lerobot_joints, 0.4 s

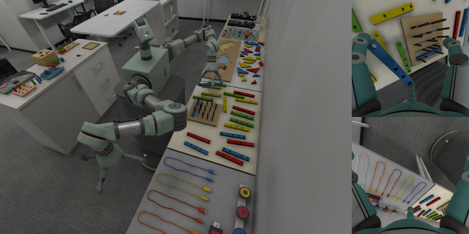R joints 105 24 66 111 26 126 -94, 165 -587 197, 0 0 -100, 0 100 0, 142, tips 0 -108 127, 96 55 129, -96 55 129. L joints 101 59 -89 134 -103 75 -17, 392 146 128, 16 -46 -87, 29 -82 49, 142, tips 0 80 146, 81 -42 141, -80 -41 141. Torso joints 249. Base. Camera 526 -762 838, -27 60 -75, 93 36 -5
{"right_j1.pos": 105.2, "right_j2.pos": 23.9, "right_j3.pos": 65.9, "right_j4.pos": 110.7, "right_j5.pos": 25.7, "right_j6.pos": 126.3, "right_j7.pos": -94.1, "right_grip.pos": 100, "right_thumb_x.pos": 0.0, "right_thumb_y.pos": -108.1, "right_thumb_z.pos": 127.4, "right_index_x.pos": 95.7, "right_index_y.pos": 55.2, "right_index_z.pos": 128.7, "right_middle_x.pos": -95.7, "right_middle_y.pos": 55.2, "right_middle_z.pos": 128.7, "left_j1.pos": 100.6, "left_j2.pos": 59.3, "left_j3.pos": -89.5, "left_j4.pos": 133.6, "left_j5.pos": -102.8, "left_j6.pos": 75.3, "left_j7.pos": -16.9, "left_grip.pos": 100, "left_thumb_x.pos": 0.0, "left_thumb_y.pos": 80.2, "left_thumb_z.pos": 146.2, "left_index_x.pos": 80.9, "left_index_y.pos": -41.6, "left_index_z.pos": 141.1, "left_middle_x.pos": -80.4, "left_middle_y.pos": -41.2, "left_middle_z.pos": 141.5, "t1.pos": 249.3, "forward.pos": 0.0, "left.pos": 0.0, "turn_left.pos": 0.0}

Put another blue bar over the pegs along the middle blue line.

{"right_j1.pos": 105.3, "right_j2.pos": 23.9, "right_j3.pos": 65.9, "right_j4.pos": 110.7, "right_j5.pos": 25.7, "right_j6.pos": 126.3, "right_j7.pos": -94.1, "right_grip.pos": 100, "right_thumb_x.pos": 0.0, "right_thumb_y.pos": -108.8, "right_thumb_z.pos": 126.7, "right_index_x.pos": 95.9, "right_index_y.pos": 55.4, "right_index_z.pos": 128.4, "right_middle_x.pos": -95.9, "right_middle_y.pos": 55.4, "right_middle_z.pos": 128.4, "left_j1.pos": 101.9, "left_j2.pos": 48.9, "left_j3.pos": -89.5, "left_j4.pos": 137.3, "left_j5.pos": -118.8, "left_j6.pos": 79.9, "left_j7.pos": 17.2, "left_grip.pos": 100, "left_thumb_x.pos": 0.0, "left_thumb_y.pos": 80.3, "left_thumb_z.pos": 146.2, "left_index_x.pos": 66.7, "left_index_y.pos": -38.5, "left_index_z.pos": 146.9, "left_middle_x.pos": -66.5, "left_middle_y.pos": -38.1, "left_middle_z.pos": 147.2, "t1.pos": 249.0, "forward.pos": 0.0, "left.pos": 0.0, "turn_left.pos": 0.0}
